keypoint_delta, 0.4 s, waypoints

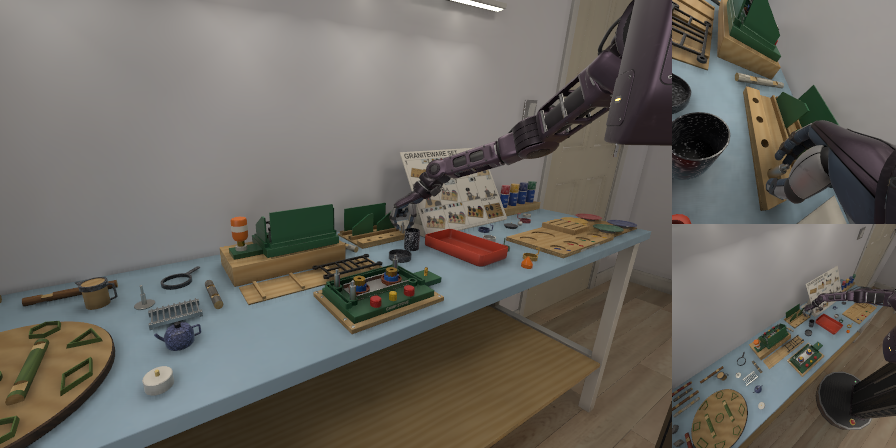R 214 312 1000, 0 100 1, -96 0 27, 23, tips 13 21 105, 20 57 105, 5 57 105, -8 34 56, -18 33 50. Base. Camera 355, 0 29 96, 100 1 0

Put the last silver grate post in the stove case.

R500500500490500503511501498t500506500i500496501m500495500r500500499l500500499 B500500500
